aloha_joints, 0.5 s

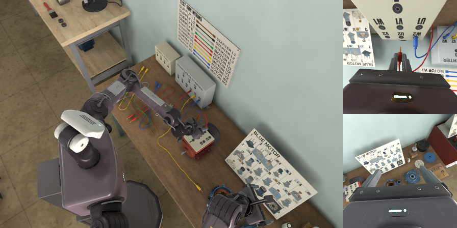R joints 126 59 -103 104 -72 -8 134, 611 -283 542, 68 0 -73, 0 -100 0, 110. L joints 54 51 -81 106 -22 -65 -69, 592 198 232, 76 17 -63, -22 98 0, 11. Torso joints 888. Base. Camera 251 -364 1520, 13 47 -87, 96 -26 0
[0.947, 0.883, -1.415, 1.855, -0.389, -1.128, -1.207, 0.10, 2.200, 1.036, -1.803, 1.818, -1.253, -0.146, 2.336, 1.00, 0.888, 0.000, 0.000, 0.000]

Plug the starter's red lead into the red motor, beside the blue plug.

[0.965, 0.870, -1.496, 1.820, -0.292, -1.111, -1.240, 0.00, 2.200, 1.036, -1.803, 1.818, -1.253, -0.146, 2.336, 1.00, 0.888, 0.000, 0.000, 0.000]
